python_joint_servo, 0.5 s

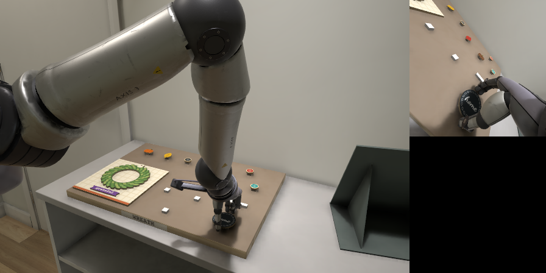R joints 151 51 -25 124 -16 20 -40, 391 -332 39, 0 0 -100, 100 0 0, 61, tips 12 2 105, 20 75 105, 5 76 105, -8 34 55. Torso joints 775. Base. Camera -170 -552 495, 83 40 -38, 44 -90 0
arm.servo_j([2.642, 0.897, -0.439, 2.168, -0.282, 0.352, -0.700])
arm.gripper.move(0.061)
arm.move_thumb(0.012, 0.002, 0.105)
arm.move_index(0.020, 0.075, 0.105)
arm.move_middle(0.005, 0.076, 0.105)
arm.move_ring(-0.008, 0.034, 0.055)
torso.move(0.775)
base.move(0.000, 0.000, 0.000)

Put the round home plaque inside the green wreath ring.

arm.servo_j([2.633, 0.902, -0.433, 2.165, -0.283, 0.356, -0.701])
arm.gripper.move(0.051)
arm.move_thumb(0.012, 0.003, 0.104)
arm.move_index(0.020, 0.067, 0.105)
arm.move_middle(0.005, 0.067, 0.105)
arm.move_ring(-0.008, 0.033, 0.055)
